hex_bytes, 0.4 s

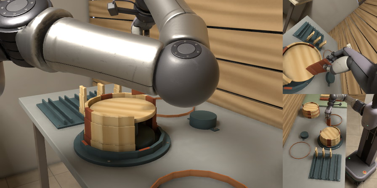R -8 122 749, -1 100 7, -16 -7 98, 4, tips 13 30 104, 20 47 106, 5 47 105, -8 36 47. Base. Camera 380, 0 29 96, 100 0 0

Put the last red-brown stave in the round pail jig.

7CA4D7A7C7FF81E511FFF800800800800800800800800800800800800800800800
